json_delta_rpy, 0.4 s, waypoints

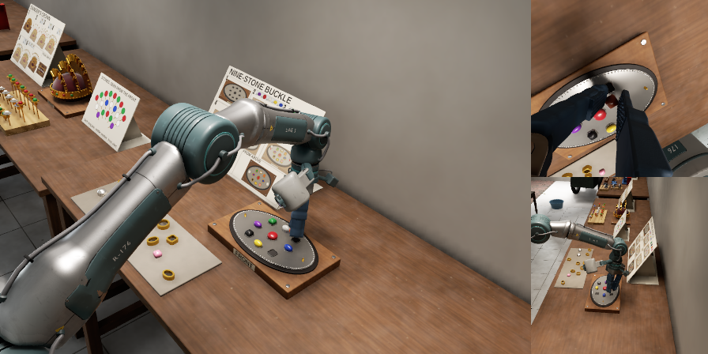R 710 -41 75, -20 -11 -97, -82 -53 23, 20. Base. Camera -77 -452 785, 71 46 -54, 58 -81 7

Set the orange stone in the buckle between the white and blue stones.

{"arm": {"position": {"x": 8.1, "y": -5.6, "z": -9.4}, "rotation": {"roll": -0.2, "pitch": -0.3, "yaw": -0.9}, "grip": 0.14}, "base": {"forward": 0.1, "left": -0.1, "turn_left": 0.0}}
